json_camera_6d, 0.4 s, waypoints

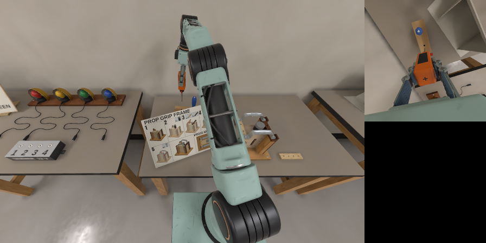R -4 -247 784, -11 62 78, -11 77 -63, 41. Base. Head 0 50. Camera 1501, 0 -64 -77
{"arm": {"position": [-0.004, -0.247, 0.784], "rotation": [0.987, 0.159, 0.019, -0.113, 0.771, -0.627], "gripper": 0.041}, "base": [0.000, 0.000, 0.000], "head": [-0.001, 0.874]}

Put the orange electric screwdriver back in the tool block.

{"arm": {"position": [-0.008, -0.207, 0.836], "rotation": [0.986, 0.166, 0.013, -0.121, 0.770, -0.627], "gripper": 0.032}, "base": [0.000, 0.000, 0.000], "head": [-0.001, 0.874]}
